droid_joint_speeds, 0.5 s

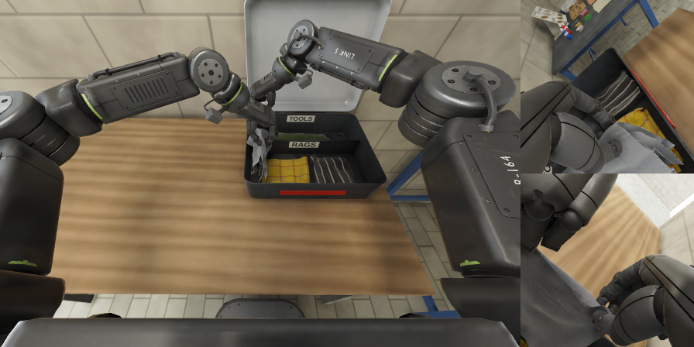R joints 100 16 -100 57 -47 66 121, 603 -4 217, 1 1 -100, -2 100 1, 0, tips 15 37 102, 19 50 105, 4 48 104, -9 36 47, -18 35 42. L joints 93 32 -86 98 107 -60 -23, 489 -4 216, 0 -2 -100, -7 100 -2, 1, tips 13 -35 102, 20 -48 104, 5 -48 104, -8 -36 47, -18 -35 43. Torso joints 707. Base. Head 0 52. Camera 130 0 549, 61 0 -79, 0 -100 0

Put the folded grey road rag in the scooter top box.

[-0.13, 0.11, -0.03, 0.08, -0.03, -0.09, -0.11, 1.00, 0.000, 0.000, 0.000, 0.000, 0.000, 0.000, 0.000, 0.000, 0.000, 0.000, 0.000, 0.000, 0.000, 0.000, 0.000, -0.10, -0.11, -0.12, -0.04, -0.13, 0.17, 0.03, 1.00, 0.000, 0.000, 0.000, 0.000, 0.000, 0.000, 0.000, 0.000, 0.000, 0.000, 0.000, 0.000, 0.000, 0.000, 0.000, 0.000, 0.000, 0.000, 0.000, 0.00, 0.00]
